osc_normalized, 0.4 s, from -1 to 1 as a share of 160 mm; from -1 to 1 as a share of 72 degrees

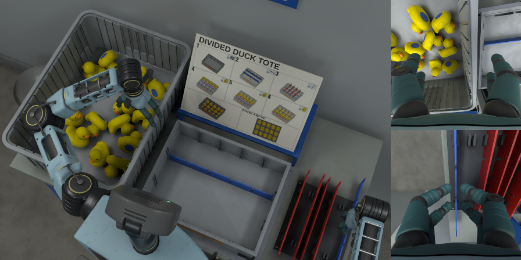R 466 -460 111, 1 0 -100, -15 99 0, 12, tips 18 -14 131, 19 14 131, -19 14 131, -19 -14 131. L 410 290 255, 0 0 -100, 0 -100 0, 112, tips 19 66 131, 19 -66 131, -19 -66 131, -19 66 131. Base. Camera -103 -261 1699, 34 23 -91, 53 -85 -1

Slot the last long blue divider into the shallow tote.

[-0.003, 0.000, -0.148, -0.002, 0.003, 0.000, 0.79, 0.000, 0.000, 0.000, 0.000, 0.000, 0.000, 0.000, 0.000, 0.000, 0.000, 0.000, 0.000, 0.000, 0.000, 0.000, 0.000, 0.000, 0.000, -1.00, 0.000, 0.000, 0.000, 0.000, 0.000, 0.000, 0.000, 0.000, 0.000, 0.000, 0.000, 0.000, 0.000, 0.000, 0.000]
